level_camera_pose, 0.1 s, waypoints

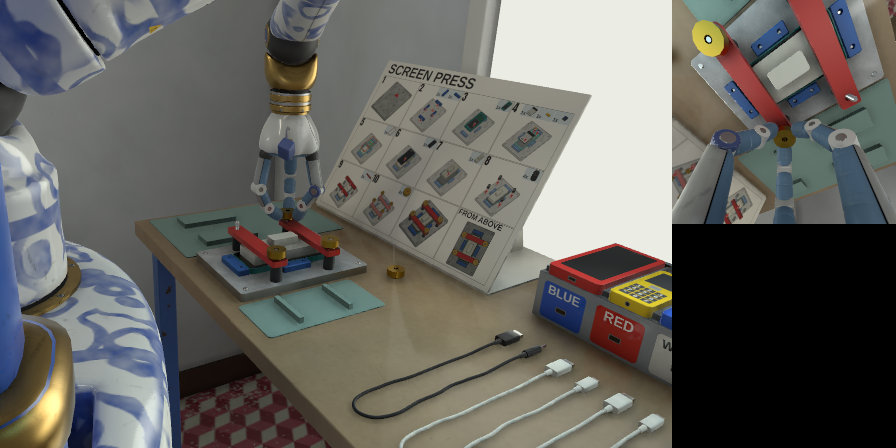R -54 299 856, 2 100 0, -88 1 48, 19, tips 0 -16 146, 16 9 145, -15 10 146. Base. Camera 359, 2 35 94, 100 -6 0
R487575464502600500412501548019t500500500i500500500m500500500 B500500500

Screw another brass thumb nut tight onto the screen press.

R486575464501600499465501594005t500511495i486494493m515490491 B500500501
